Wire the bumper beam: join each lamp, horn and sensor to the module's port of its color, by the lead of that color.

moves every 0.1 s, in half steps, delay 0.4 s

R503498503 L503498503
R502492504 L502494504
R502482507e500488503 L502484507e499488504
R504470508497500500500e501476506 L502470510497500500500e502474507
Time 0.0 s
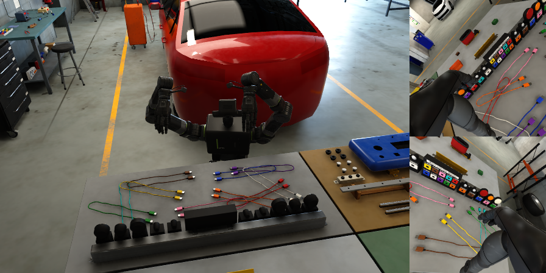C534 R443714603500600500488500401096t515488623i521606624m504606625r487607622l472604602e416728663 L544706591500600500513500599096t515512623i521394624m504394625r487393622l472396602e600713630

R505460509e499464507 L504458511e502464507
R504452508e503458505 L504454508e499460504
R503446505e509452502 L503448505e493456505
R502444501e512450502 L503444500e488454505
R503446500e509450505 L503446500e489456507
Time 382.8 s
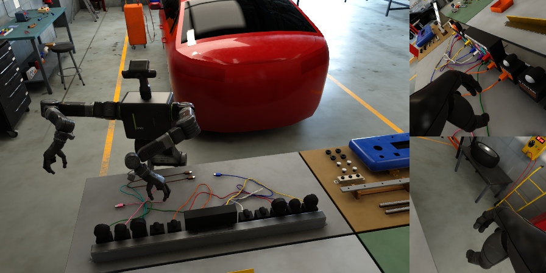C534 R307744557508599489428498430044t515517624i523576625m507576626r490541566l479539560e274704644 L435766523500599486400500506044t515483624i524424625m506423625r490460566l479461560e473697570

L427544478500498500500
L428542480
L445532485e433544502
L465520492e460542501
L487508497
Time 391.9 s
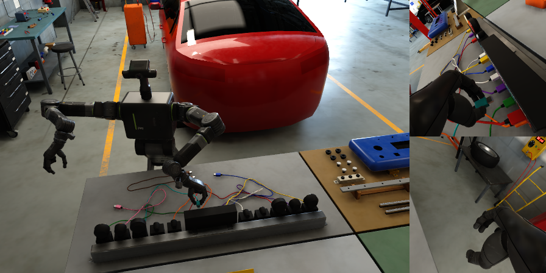C534 R308744557508599489428498430044t515517624i523576625m507576626r490541566l479539560e274704644 L482772518503599487402501481012t515468624i523441626m506441625r490457556l478459551e503700578

hold
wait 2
L503498497
L503498490
L506500484
L505500481
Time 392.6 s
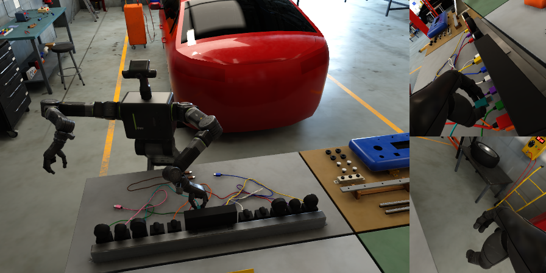C534 R307744557508599489428498430044t515517624i523576625m507576626r490541566l479539560e274704644 L483774514504599487402501480012t515468624i523441626m506441625r490457556l478459551e500703576

L504498483
L503498484498500499500
L503498490
L502498494
hold
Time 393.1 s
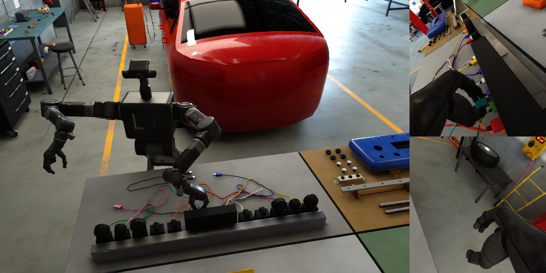C534 R307744557508599489428498430044t515517624i523576625m507576626r490541566l479539560e274704644 L484774511504599487402501480012t515468624i523441626m506441625r490457556l478459551e498704575

L503500497
hold
hold
hold
L501502496497500500500
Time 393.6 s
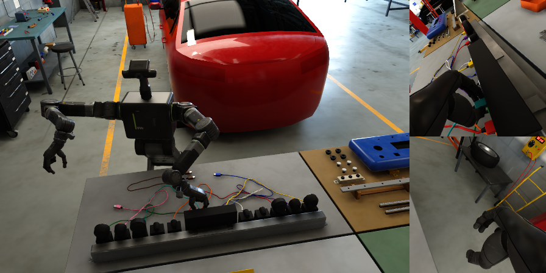C534 R307744558508599489428498430044t515517624i523576625m507576626r490541566l479539560e274704644 L484774509505599486402502480012t514468624i523442626m506440625r490457556l478459551e496704574

L501502493496500499500
L501500493497500500500
L502500494502500501500
hold
L501500498
hold
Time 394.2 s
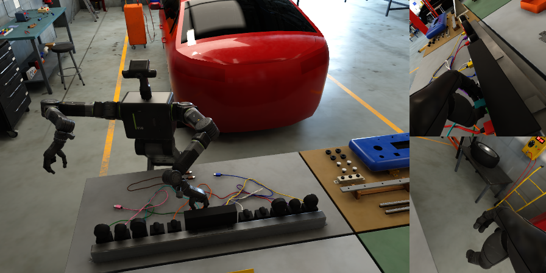C534 R307744558508599489428498430044t515517624i523576625m507576626r490541566l479539560e274704644 L484774508505599485402502480012t513468624i523442626m506440625r490457556l478459551e496704574

hold
hold
L503500500496500499500
L502502501490500500500t505475491i499514494m499512494
L502502504483500499500
L502502504481500497500
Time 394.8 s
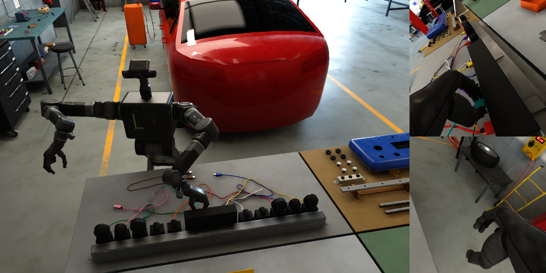C534 R307744558508599489428498430044t515517624i523576625m507576626r490541566l479539560e274704644 L484774508505599486402502480012t513468624i523442626m506440625r490457556l478459551e495704574

L502502501491500498500
L503500497504500501500
L501498496516500503500
L501496493523500504500
L501498493522500505500
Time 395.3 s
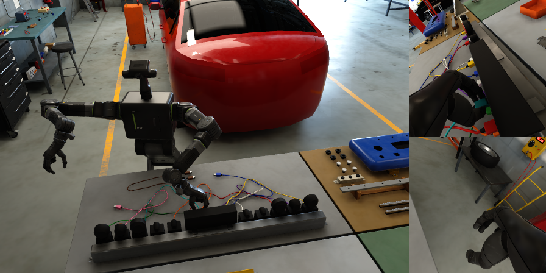C534 R307744557508599489428498430044t515517624i523576625m507576626r490541566l479539560e274704644 L484775509506597476402501480012t514469624i525442625m505441625r490457556l478459551e498704575

L502498494515502504500
L503500497500502500500
L503502500486500499500t506474491
L501502496486500499500
L502500488493500499500
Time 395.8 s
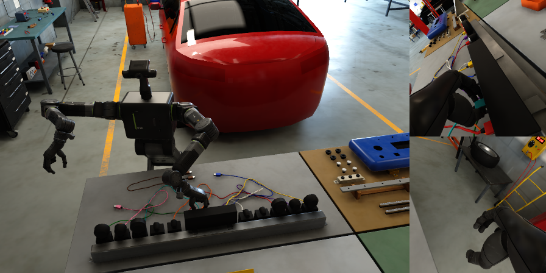C534 R307744558508599489428498430044t515517624i523576625m507576626r490541566l479539560e274704644 L484774508504599489402502480012t514469624i525442625m505441625r490457556l478459551e495705573

L501500486
L500500487
L499500492500500500500
L501500496
L500500500502500501500t508475490
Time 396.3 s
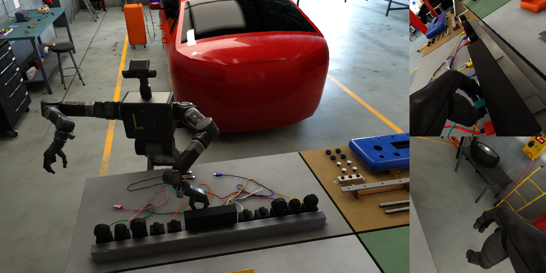C534 R307744558508599489428498430044t515517624i523576625m507576626r490541566l479539560e274704644 L484774508505599485402501480012t513469624i525443625m505441625r490457556l478459551e496705574

L502500504
hold
hold
hold
L502500501503500500500t504480494i497511496m500509496
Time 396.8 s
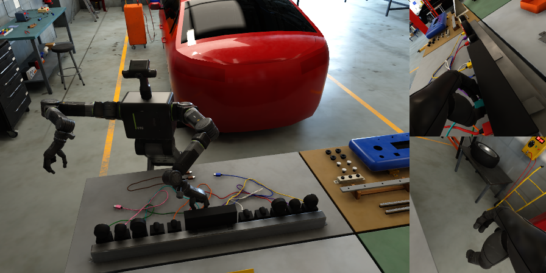C534 R307744558508599489428498430044t515517624i523576625m507576626r490541566l479539560e274704644 L484774508505599485402502480012t514469624i525442625m505441625r490457556l478459551e495705574

Lt501493499i499504499m500503499
L502500501500500500500t500501500i500499500m500499500
Lt500501500i500499500
Lt500501500i500498500m500498500
Lt500502500i500498500m500498500
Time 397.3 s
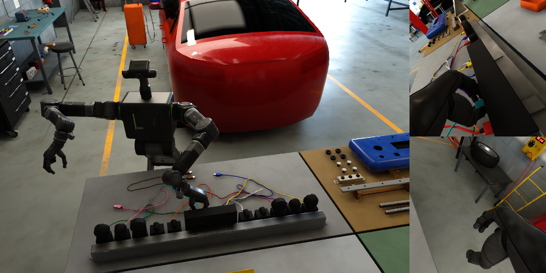C534 R307744557508599489428498430044t515517624i523576625m507576626r490541566l479539560e274704644 L484774508504599487402502480013t515469624i525442625m506441625r490457556l478459551e495705574

Lt501503500i500496500m500496500
Lt501504500
Lt500501500i500496500r500501502l500501501
Lt500499500m500498500r500501504l500501503
L502498504i499498500r500503505l500501503
L500498510500502500500m501499500r500501506l501502506
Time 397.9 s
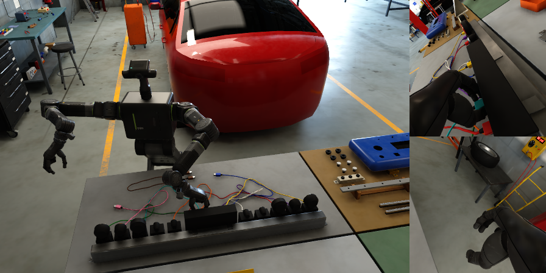C534 R307744557508599489428499430044t515517624i523576625m507576626r490541566l479539560e274704644 L484774508504599486402502480020t514472624i525439625m506437625r490457556l478459551e495705574

L497498519r500500504l501501504
L497500529500504503500r500499503l500500503
L496502536500506503500r500500502l500500502
L496500533r500500502
L497500526499504502500
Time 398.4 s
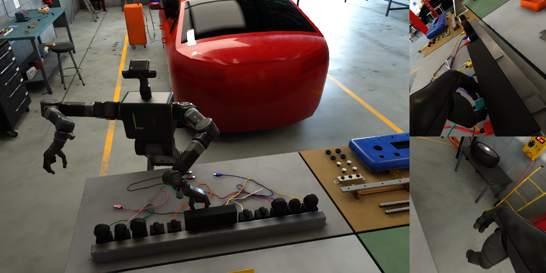C534 R307744557508599489428498430044t515517624i523576625m507576626r490541566l479539560e274704644 L484774509504599486402502480024t515473624i524434625m506434625r490460561l478460555e496704574

L499500514r500500501l501500501
hold
L500498503
hold
hold
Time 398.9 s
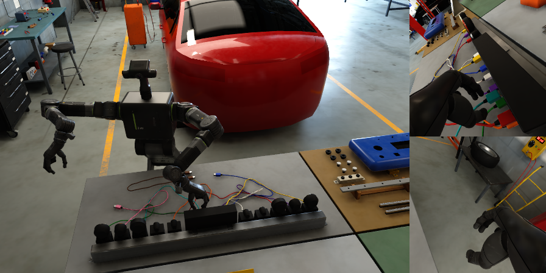C534 R307744557508599489428498430044t515517624i523576625m507576626r490541566l479539560e274704644 L482775516503599486401500484024t515473624i524434625m507434625r490459565l478461559e502703577

hold
L503498500t500497500i500503500m500503500
Lt500494500i500505500m500505500
L503498500i500505500m500505500
Lt500495500i500506500m500505500
L500498500t500495500i500506500m500505500
L501498498t500495500i500506500m500505500
L504498495t500495500i500506500m500505500
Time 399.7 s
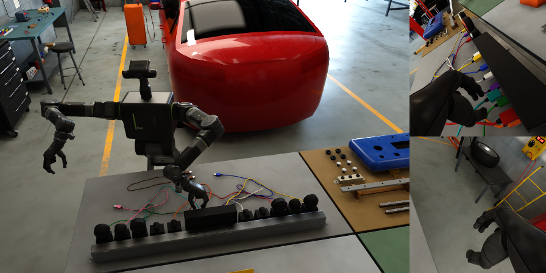C534 R307744557508599489428498430044t515517624i523576625m507576626r490541566l479539560e274704644 L482775516502599486401500485019t515470625i524437626m507436625r490459566l479461559e502703577

L505498491t500495500i500506500m500505500
L503498487t500495500i500501500m500505500
L503496484t501493500m500506500
L502494478t502491499m500506499
L500494474t502494499i500504499m500502499
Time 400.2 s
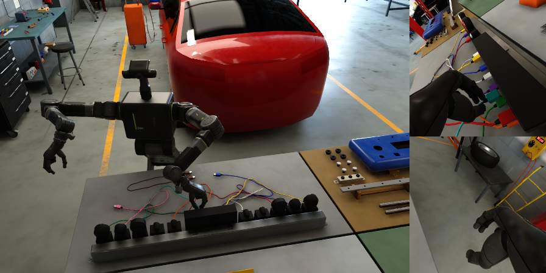C534 R307744557508599489428498430044t515517624i523576625m507576626r490541566l479539560e274704644 L482775515502599486401500485004t515463625i524445626m507444625r490459566l479461560e502703577

L499496476t504481493i498513496m499510495r500500499l500500499
L498496477t506467484i496520492m498516490r500500497l500500497
L498498480t508458476i494524489m497521487
L500500490r500500497l501500497
L501502498r500500497l501499498
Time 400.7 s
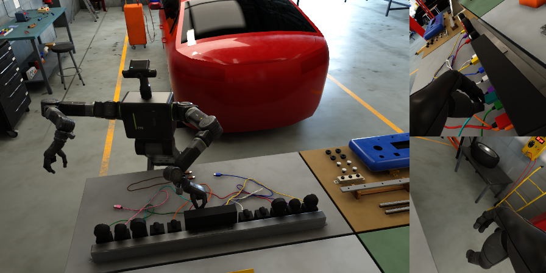C534 R308744558508599489428498430044t515517624i523576625m507576626r490541566l479539560e274704644 L483774514502599487401500484000t512461626i524444627m507447627r490459566l479461559e500704576

L500502503l501499498
L500502503r500500497l500500498
Ll500500498
Lr500499497l500500498
Ll500499498
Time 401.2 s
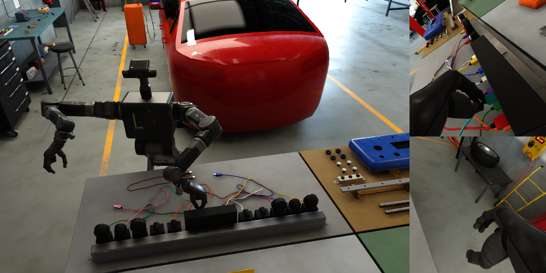C534 R307744558508599489428498430044t515517624i523576625m507576626r490541566l479539560e274704644 L483774513502599486401500484000t512460625i524447626m506448626r490459562l479461556e500703576

Lr500499498
Lt508464481i494518491m498517489
Lt505486493i498502498m499501496r500501502l500500502
Lt503513499i500484500m500482499r500501504l500501505
Lt501524500i498479500m500475501
L501500498t501526500i500478499m500473502r500500503
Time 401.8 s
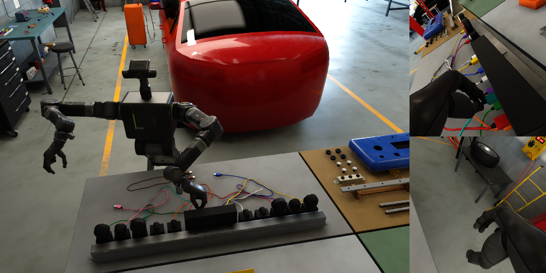C534 R307744557508599489428498430044t515517624i523576625m507576626r490541566l479539560e274704644 L483774513502599486401500484000t512459625i525447626m507448626r490459557l479459552e501703576

Lt500517500i499487499m500488500l500500502
Lt500505500i499495499m500497500r500500502
Lt500499500i499500500r500500502l500500502
hold
L502498501r500500502
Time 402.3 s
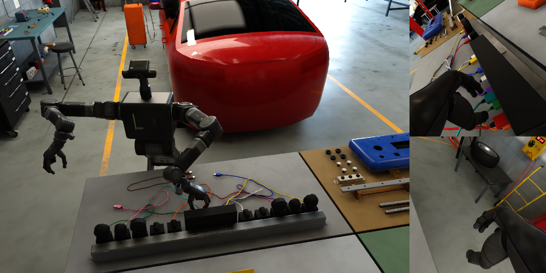C534 R307744557508599489428499430044t515517624i523576625m507576626r490541566l479539560e274704644 L483775513502599486401500485042t515482625i525425626m506424625r491460562l478460557e500703576

Lr499500502l501500501
L502498501
Lr500500501
hold
L501488506
L500474513
L500460531500498500500
L505450556
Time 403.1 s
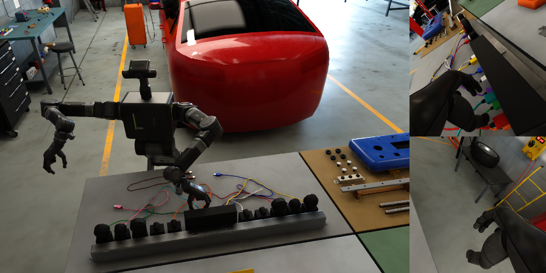C534 R307744557508599489428499430044t515517624i523576625m507576626r490541566l479539560e274704644 L483775513502599486401500485044t515483624i524424625m506424625r490460566l479461560e500703576

L516460578500496500500
L529480594502492501500
L532500586502490501500
L529508565502492501500
L518508538
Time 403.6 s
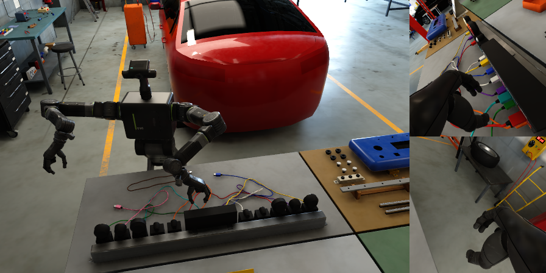C534 R307744557508599489428499430044t515517624i523576625m507576626r490541566l479539560e274704644 L483766521502599485401500484044t515483624i524424625m506424625r490460566l479461560e505699580

L507504516
L502500504
hold
hold
hold
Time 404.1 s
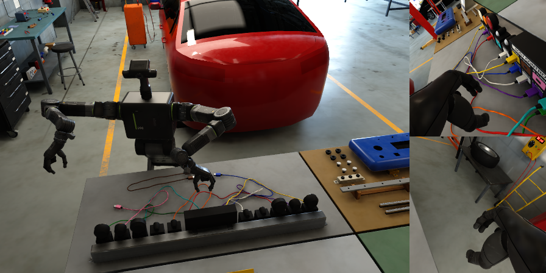C534 R308744557508599489428498430044t515517624i523576625m507576626r490541566l479539560e274704644 L489766537502599486402499478044t515483624i524424625m506424625r490460566l479461560e518698589

hold
hold
L500500500
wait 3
B500498495
B500491481
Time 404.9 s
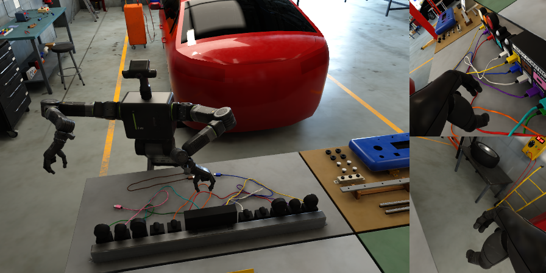C534 R308744557508599489428498430044t515517624i523576625m507576626r490541566l479539560e274704644 L489767537503599486402499478044t515483624i524424625m506424625r490460566l479461560e518699589

B500482463
B499475449
B499472443
B499473445
B499479458
L510500500500498500500 B499488475
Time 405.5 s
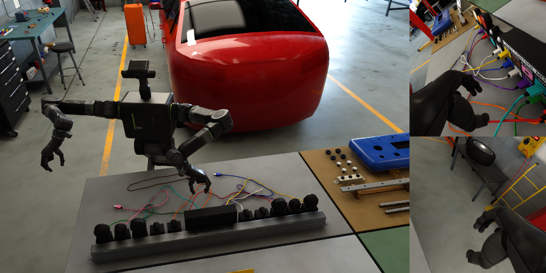C534 R300744563507599489425498434044t515517624i523576625m507576626r490541566l479539560e270704652 L480767533501599486401499484044t515483624i524424625m506424625r490460566l479461560e510699584

hold
hold
hold
hold
hold
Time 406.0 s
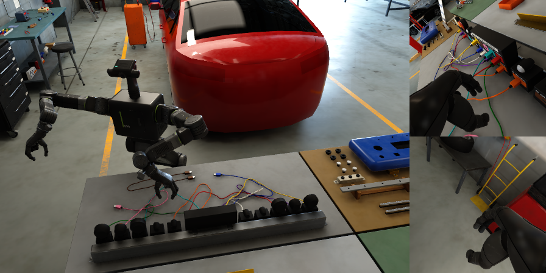C534 R270745587506599487414499448044t515517624i523576625m507576626r490541566l479539560e259704678 L443766526500599486400500501044t515483624i524424625m506424625r490460566l479461560e483699570

hold
hold
hold
hold
L491500492
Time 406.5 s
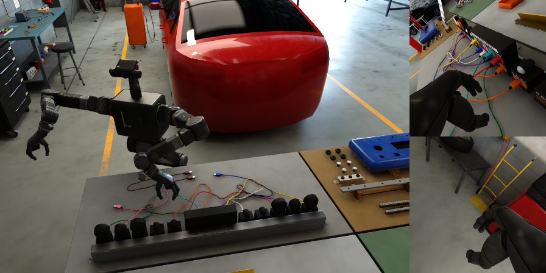C534 R272744586506599488414498448044t515517624i523576625m507576626r490541566l479539560e259704678 L444767526500599486400500500044t515483624i524424625m506424625r490460566l479461560e483698570

L475502480
L452506460
L434512445
L423520436
L418528432
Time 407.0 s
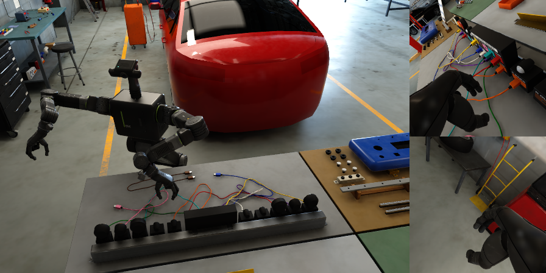C534 R272744586506599488414498448044t515517624i523576625m507576626r490541566l479539560e259704678 L444767525500599486400500500044t515483624i524424625m506424625r490460566l479461560e483698569

L426538439
L440546450
L460540467
L477528481
L492514491
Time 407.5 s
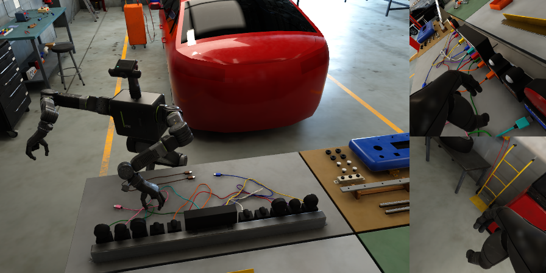C534 R272744586506599488414498448044t515517624i523576625m507576626r490541566l479539560e259704678 L427771511500599487400500500044t515483624i524424625m506424625r490460566l479461560e462702561

hold
hold
L503498503
hold
L503504500502500501500t500495500i500505500m500505500
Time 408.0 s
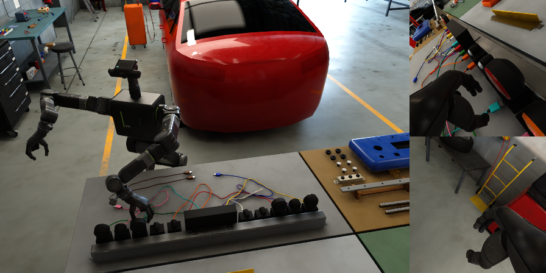C534 R272744586506599488414498448044t515517624i523576625m507576626r490541566l479539560e259704678 L416780503500599487400500500044t515483624i524424625m506424625r490460566l479461560e447710558

L503512497506498502500
L501526493510496500500t500495500i500505500m500505500
L502538488513496500500t500496500i500505500m500505500
L502542488513498500500t500496500
L503534490507498501500t500496499m500502499
L502528494503498500500t501483496i499508498m500508497r500500498l500500498
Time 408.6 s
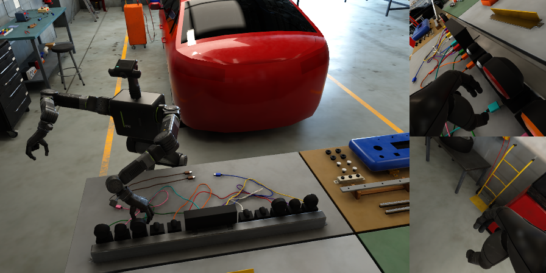C534 R272744586506599488414499448044t515517624i523576625m507576626r490541566l479539560e259704678 L416782502499599488400499500037t515480624i524427625m506427625r490460566l479461560e447711558

L503524497t500496499i500502499m500502499r499500500l500501500
L503520497t501488497i499506498m500506498r500500498l500500498
L503514497t499508502i501496501m500496502r500500501l500500501
L503510500t499509503
Lt500512503
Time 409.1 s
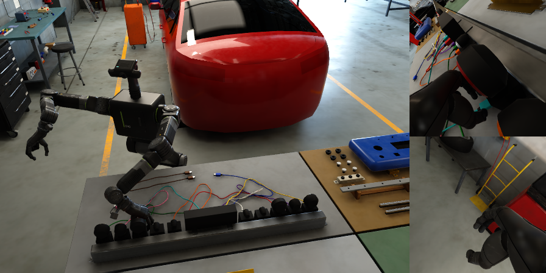C534 R272744586506599488414499448044t515517624i523576625m507576626r490541566l479539560e259704678 L416791500500600497400500497023t515471623i523434625m506433624r490460566l479461559e439719558

Lt500505501
Lt500501499
Lt500499499
Lt500499500
hold
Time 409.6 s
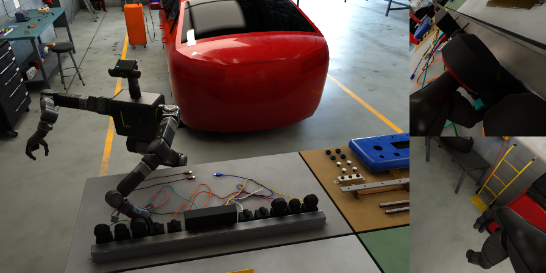C534 R272744586506599488414499448044t515517624i523576625m507576626r490541566l479539560e259704678 L416795499500600497400500497026t515474625i524433625m506433625r490460566l479461559e438722558

Lt500496500i500504500m500505500
Lt500495500
L502500501t500495500i500504500m500505500
Lt500496500i500504500m500505500
Lt500496500i500504500m500505500
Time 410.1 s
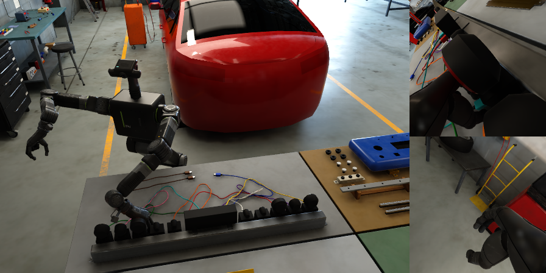C534 R272744586506599488414499448044t515517624i523576625m507576626r490541566l479539560e259704678 L416795499500600496400500497027t515475624i524433625m506432625r490460566l479461560e438722558

Lt500498500i500504500m500505500
Lt500495499i499501500m500502499
Lt501485495i498505498m500506496r500500498l500500498
Lt503475490i498510496m499510494r500500497l501500497
Lt503473489i498512495m499512494
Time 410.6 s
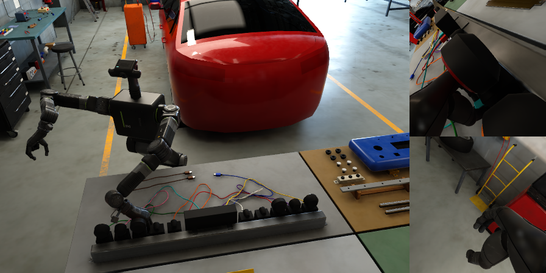C534 R272744586506599488414498448044t515517624i523576625m507576626r490541566l479539560e259704678 L416795499500600496400500497016t515470625i524439625m506439626r490460566l479461560e438722558

Li498513495m499513494r500500497l501499497
Lr500500497
Ll500500498
Lt502476490r500500497l500500498
hold
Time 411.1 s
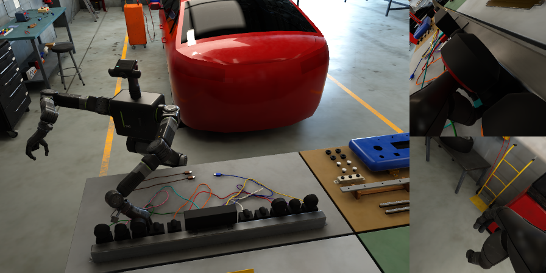C534 R272744586506599488414499448044t515517624i523576625m507576626r490541566l479539560e259704678 L416795499500600497400500497012t515467624i523439625m506440625r490460563l479461557e438722558

Lr500499497l500499498
L503498503
L502498507
L500496516r499499499l500499498
L498494524
L499492530
L498492534r500499499
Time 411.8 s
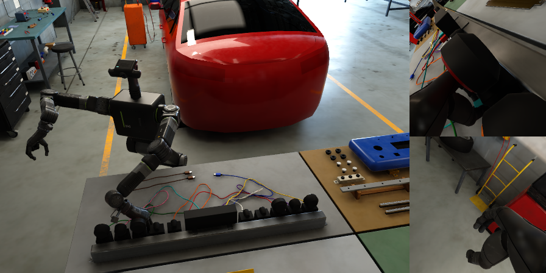C534 R272744586506599488414499448044t515517624i523576625m507576626r490541566l479539560e259704678 L416795499500600497400500497012t515467624i523439625m506440625r490459558l479459553e438722558

L497492539
L496492543
L495496540502500501500
L497504532
L499508520
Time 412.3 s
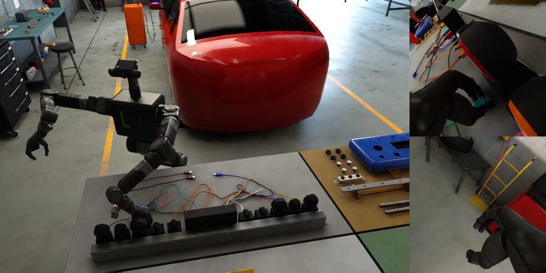C534 R272744586506599488414499448044t515517624i523576625m507576626r490541566l479539560e259704678 L415794505500600496400500497012t515467624i523439625m506440625r490458557l478458551e442719557

L502510507
L503508503t501476490r500499500
hold
hold
hold
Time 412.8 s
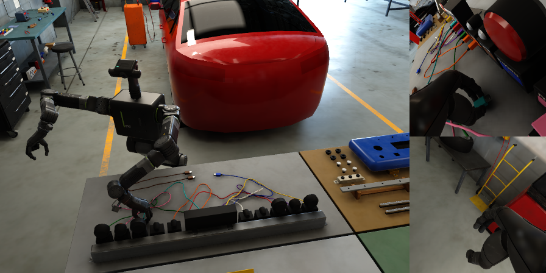C534 R272744586506599488414499448044t515517624i523576625m507576626r490541566l479539560e259704678 L414794514499600497400499497012t515467624i523439625m506440625r490458556l478458551e447717557

L502500501t500487496i499507498m500507497
L502498501t500499500i500500501m500501500
Lt500501500i500499500m500499500
L502494501t500501500i500498500m500498500
L502488501t500501499i500498499m500498499
L503478503t500502500i500497500m500497500
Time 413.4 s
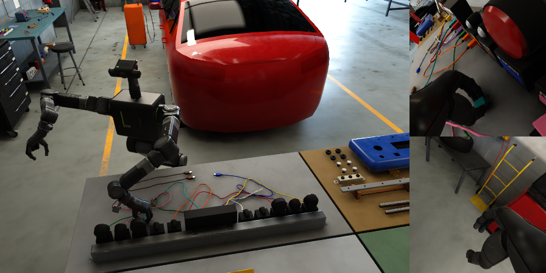C534 R272744586506599488414499448044t515517624i523576625m507576626r490541566l479539560e259704678 L414795514500600497400499497013t515467624i523439625m506440625r490457556l478458551e446718557

L503468505497500500500t500509500i500492500m500491500r500502503l500501503
L502458507493500499500t500513500i500487500m500487500r500501503e510464503
L501450514490500500500t500511500i500490500m500489500r500502507l501502506e515458504
L500448518487500500500l500501504e522464505
L500458518489500501500r500500504l500500503e517472504
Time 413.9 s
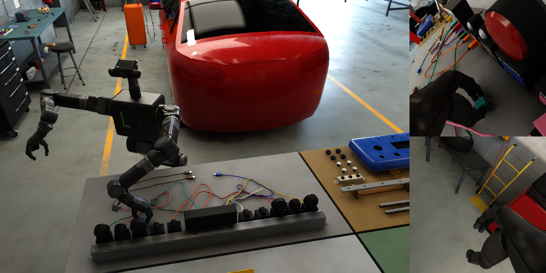C534 R272744586506599488414499448044t515517624i523576625m507576626r490541566l479539560e259704678 L414793514500600497400499497018t515470624i523436625m506437625r490457556l478458551e447716557

L501472514492500501500r500500502l500500502e509482502
Lr500500502e506490502
hold
L503498500l501500501
Lr500501501
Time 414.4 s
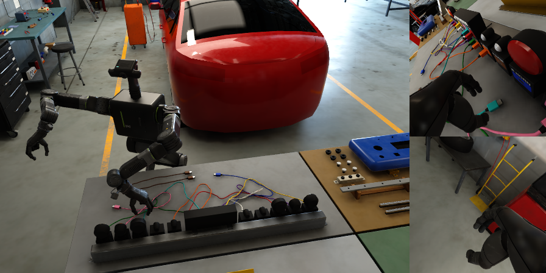C534 R272744586506599488414499448044t515517624i523576625m507576626r490541566l479539560e259704678 L414782517500599488400499497043t515482624i523424625m506424625r490459563l478460557e451708558

hold
Ll500501501
L503504500t500497500i501502500m500502500
L502526491500498500500t500495500i501504500m500505500
L503550484i500504500
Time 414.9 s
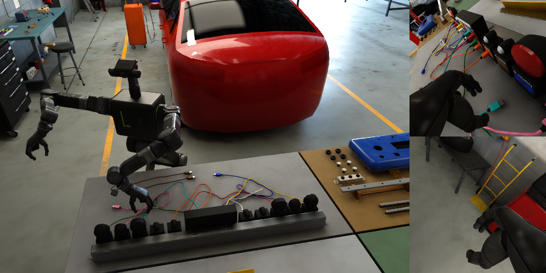C534 R272744586506599488414499448044t515517624i523576625m507576626r490541566l479539560e259704678 L413780517499599486400499497044t515483624i523424625m506424625r490460566l479460559e452707559

L501560486500498500500t500496500i500504500m500505500
L502556491t500497500i500504500m500504500
L504540495t500497500i500504500m500504500
L503522500t500497500i500504500m501504500
L502506501t500497500i500504500m501504500
Lt500497500i500504500m500504500
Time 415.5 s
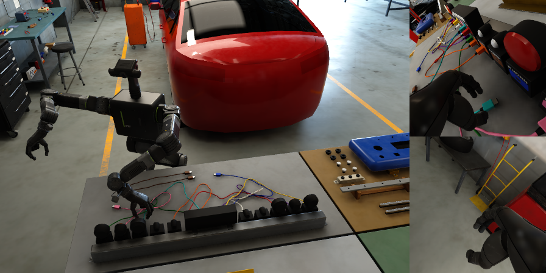C534 R272744586506599488414499448044t515517624i523576625m507576626r490541566l479539560e259704678 L413789515500599487400499496035t515478624i524428625m506429625r490460566l479461560e449712558

L502500501t500497500i500504500m500505500
L502502501t500496500i500504500m500505500
L502506501i500504500m500505500
L502510501t500496500i500504500m500504500
L502508501500500500500t500501500i500505500m500499500
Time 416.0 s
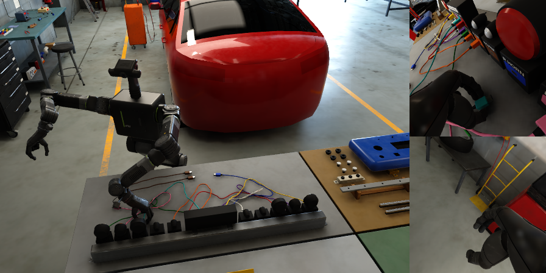C534 R272744586506599488414498448044t515517624i523576625m507576626r490541566l479539560e259704678 L413795514500599486400499496024t515474624i524435625m507435625r490460566l479461560e448716558

L502504501i500505500m500498501
Lt500498500i499500500m500499501
Lt501493499i499501499m500502500r500500499l500499499
Lt501488497i499502498m500503499r500500497l501500497
Lt501488497i499505498m499505499
